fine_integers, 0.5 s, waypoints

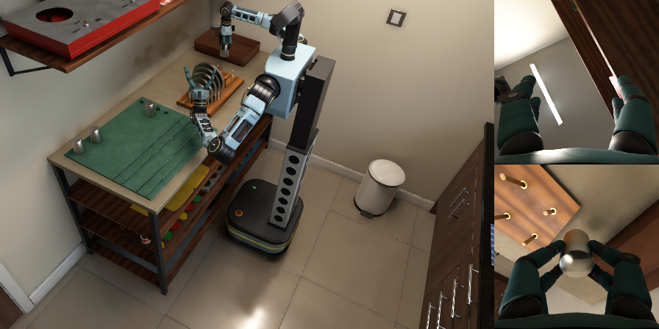R 552 -412 1023, 0 -1 -100, 67 -75 1, 30, tips 19 -23 131, 19 23 131, -19 22 131, -19 -22 130. L 411 133 1190, 23 -45 86, 90 43 -2, 112, tips 19 66 131, 19 -66 131, -19 -66 131, -19 66 131. Base. Camera -319 1443 2128, 22 -66 -72, -91 -41 10
55196,-41243,102311,29275,11169,-19,2960,1884,-2287,13062,1857,2293,13075,-1857,2229,13082,-1857,-2233,13018,41147,13317,118986,2786,4804,-11001,11170,1859,6607,13106,1857,-6610,13103,-1857,-6610,13103,-1857,6608,13104,0,0,0

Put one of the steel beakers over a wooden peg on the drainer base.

55275,-23980,102425,26349,17049,-6,1500,1814,-1306,12767,1957,717,12570,-1757,641,12582,-1757,-847,12539,41169,13398,118969,2787,4814,-10999,11170,1859,6612,13103,1857,-6616,13100,-1857,-6616,13100,-1857,6616,13100,-11,24,1
